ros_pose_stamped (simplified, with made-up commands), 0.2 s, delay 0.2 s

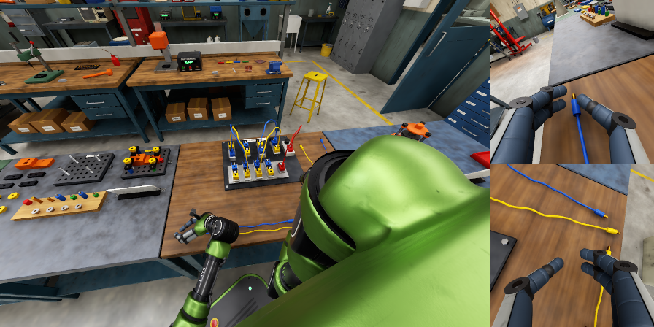R 202 -553 88, -28 -48 -83, -96 15 24, 24, tips 0 -21 145, 12 20 147, -12 20 147. L 441 16 42, 44 78 -44, 70 -60 -38, 14, tips 0 15 144, 12 -16 145, -12 -16 146. Base. Head -38 48. Camera 94 -50 732, 52 -41 -75, -61 -79 0
right_pose: {position: {x: 0.2015, y: -0.5534, z: 0.0876}, orientation: {x: 0.646, y: -0.706, z: 0.085, w: 0.279}}
right_gripper: {position: 0.0244}
right_thumb: {thumb_x: 0.0000, thumb_y: -0.0215, thumb_z: 0.1454}
right_index: {index_x: 0.0115, index_y: 0.0200, index_z: 0.1465}
right_middle: {middle_x: -0.0115, middle_y: 0.0201, middle_z: 0.1466}
left_pose: {position: {x: 0.4405, y: 0.0157, z: 0.0418}, orientation: {x: -0.807, y: -0.262, z: -0.389, w: 0.360}}
left_gripper: {position: 0.0142}
left_thumb: {thumb_x: 0.0000, thumb_y: 0.0150, thumb_z: 0.1441}
left_index: {index_x: 0.0115, index_y: -0.0163, index_z: 0.1454}
left_middle: {middle_x: -0.0115, middle_y: -0.0165, middle_z: 0.1456}
base: {forward: 0.0000, left: 0.0000, turn_left: 0.000}
head: {pan: -0.659, tilt: 0.845}

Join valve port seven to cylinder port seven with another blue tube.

right_pose: {position: {x: 0.2016, y: -0.5534, z: 0.0875}, orientation: {x: 0.646, y: -0.706, z: 0.085, w: 0.279}}
right_gripper: {position: 0.0246}
right_thumb: {thumb_x: 0.0000, thumb_y: -0.0219, thumb_z: 0.1455}
right_index: {index_x: 0.0115, index_y: 0.0203, index_z: 0.1466}
right_middle: {middle_x: -0.0115, middle_y: 0.0206, middle_z: 0.1467}
left_pose: {position: {x: 0.4402, y: 0.0140, z: 0.0199}, orientation: {x: -0.808, y: -0.256, z: -0.391, w: 0.359}}
left_gripper: {position: 0.0132}
left_thumb: {thumb_x: 0.0000, thumb_y: 0.0170, thumb_z: 0.1454}
left_index: {index_x: 0.0115, index_y: -0.0160, index_z: 0.1466}
left_middle: {middle_x: -0.0115, middle_y: -0.0155, middle_z: 0.1468}
base: {forward: -0.0001, left: -0.0002, turn_left: 0.000}
head: {pan: -0.657, tilt: 0.845}
